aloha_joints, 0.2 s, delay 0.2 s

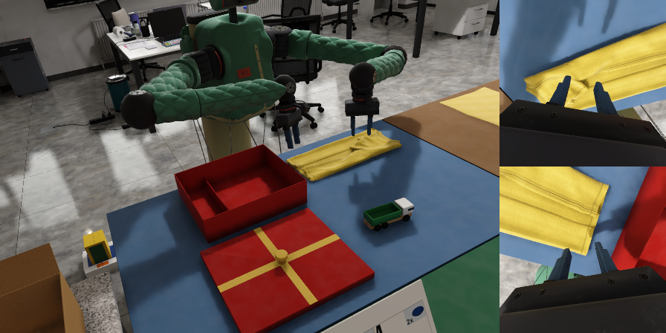R joints 100 52 -101 134 -103 85 64, 599 -170 86, 25 -5 -97, 32 -94 13, 45. L joints 81 29 -76 103 -98 100 26, 756 16 112, 4 0 -100, -72 -70 -2, 44. Torso joints 565. Camera 1488 -993 761, -70 48 -53, 62 78 -10
[1.421, 0.509, -1.320, 1.803, -1.704, 1.753, 0.460, 0.40, 1.739, 0.901, -1.761, 2.342, -1.800, 1.480, 1.109, 0.41, 0.565]

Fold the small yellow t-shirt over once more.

[1.473, 0.384, -1.395, 1.703, -1.627, 1.749, 0.720, 0.43, 1.737, 0.900, -1.759, 2.341, -1.758, 1.486, 1.334, 0.44, 0.564]
